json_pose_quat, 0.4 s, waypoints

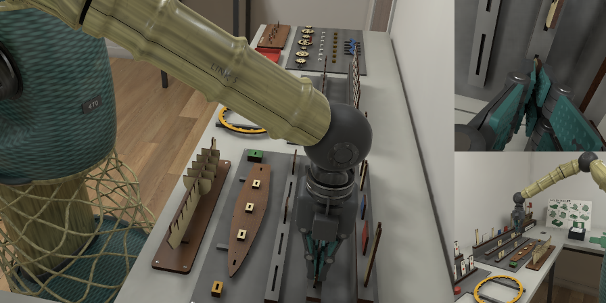R 841 -152 71, 1 0 -100, 95 31 1, 4. Base. Camera 960 -615 591, -43 71 -56, 86 52 -1
{"arm": {"position": [0.841, -0.152, 0.071], "rotation": [0.002, 0.588, 0.809, 0.002], "gripper": 0.004}, "base": [0.000, 0.000, 0.000]}

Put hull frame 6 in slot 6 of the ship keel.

{"arm": {"position": [0.832, -0.150, 0.128], "rotation": [0.001, 0.556, 0.831, 0.003], "gripper": 0.000}}
